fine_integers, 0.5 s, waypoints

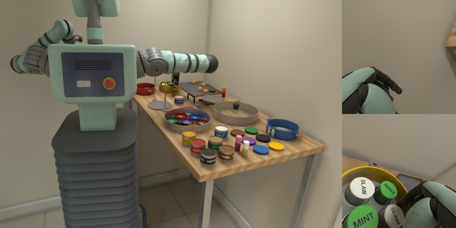R 531 -407 36, 4 8 -100, 88 -48 0, 27, tips 12 12 104, 12 67 105, 6 36 61. L 432 151 217, 0 -1 -100, -99 17 0, 28, tips 13 -12 104, 13 -67 106, 6 -37 62. Base. Camera -1052 -157 503, 91 -13 -38, -13 -99 3
53060,-40697,3637,-26632,-15709,-1163,2724,1243,1173,10448,1210,6671,10545,554,3643,6070,43190,15129,21731,20207,-24007,105,2750,1253,-1168,10436,1276,-6705,10560,557,-3651,6247,0,0,0

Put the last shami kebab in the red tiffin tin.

52894,-42101,8058,-27283,-14588,-1265,2762,1250,1143,10447,1213,6694,10546,553,3643,6204,43190,15142,21731,20208,-24008,104,2799,1266,-1175,10435,1283,-6700,10562,559,-3652,6258,6,3,3
